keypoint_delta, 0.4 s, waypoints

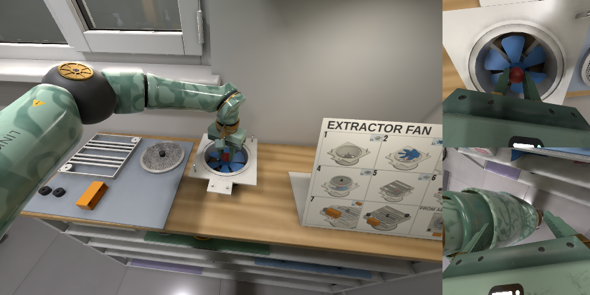R 223 676 -76, -49 83 26, 80 31 51, 110. L 17 417 389, 0 100 2, -89 -1 46, 28. Base. Head 7 44. Camera 1285, 0 70 72, 100 0 0

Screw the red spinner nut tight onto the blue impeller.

R500500500499499499499499500 L496501468524501488475500514 B500500500 E500500
